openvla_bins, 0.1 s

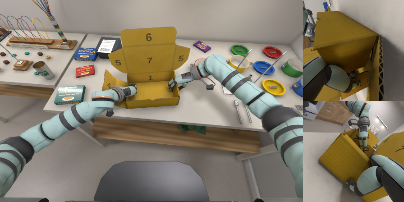R 118 -55 654, -21 52 83, -98 -11 -18, 8, tips 13 34 101, 17 54 105, 4 55 105. L -109 -64 650, -18 -33 93, -97 19 -13, 0, tips 10 -32 104, 18 -42 105, 3 -43 105. Base. Head 0 52. Camera 551, 0 -53 -85

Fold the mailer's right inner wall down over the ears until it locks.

128 128 128 128 128 128 0 128 128 128 128 128 128 128 127 128 128 128 128 128 128 128 0 128 128 128 128 128 128 128 128 128 128 128 128 128 128
